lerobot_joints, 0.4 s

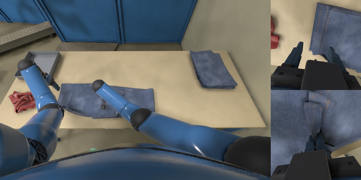R joints -48 37 46 -12 -97 48, 455 131 845, -1 -31 -95, 0 -95 31, 8. L joints 38 36 65 0 -101 -38, 522 559 920, -1 0 -100, 0 -100 0, 66. Torso joints 732. Base. Head 0 60. Camera 97 1 1641, 50 0 -87, 0 -100 0
{"right_j1.pos": -47.9, "right_j2.pos": 37.3, "right_j3.pos": 46.3, "right_j4.pos": -11.9, "right_j5.pos": -97.4, "right_j6.pos": 47.7, "right_grip.pos": 9, "left_j1.pos": 37.7, "left_j2.pos": 35.7, "left_j3.pos": 64.9, "left_j4.pos": -0.2, "left_j5.pos": -100.8, "left_j6.pos": -37.6, "left_grip.pos": 70, "t1.pos": 731.6, "forward.pos": 0.0, "left.pos": 0.0, "turn_left.pos": 0.0, "pan.pos": 0.0, "tilt.pos": 60.1}

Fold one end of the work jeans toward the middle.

{"right_j1.pos": -46.4, "right_j2.pos": 33.1, "right_j3.pos": 54.1, "right_j4.pos": -7.9, "right_j5.pos": -95.8, "right_j6.pos": 46.0, "right_grip.pos": 37, "left_j1.pos": 37.8, "left_j2.pos": 35.7, "left_j3.pos": 64.7, "left_j4.pos": -0.2, "left_j5.pos": -100.8, "left_j6.pos": -37.6, "left_grip.pos": 70, "t1.pos": 731.7, "forward.pos": 0.1, "left.pos": 0.0, "turn_left.pos": 0.0, "pan.pos": -0.1, "tilt.pos": 60.1}
